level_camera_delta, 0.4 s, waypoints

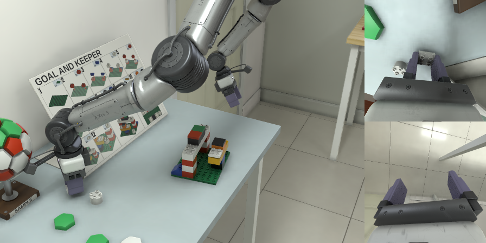R 205 808 1562, 43 85 -28, -20 -22 -96, 94. L -287 715 911, 0 100 0, -42 0 91, 31. Base. Camera 1492, 0 50 87, 100 1 0

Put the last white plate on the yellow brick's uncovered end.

R501500500 L637437550501470500469 B500500500
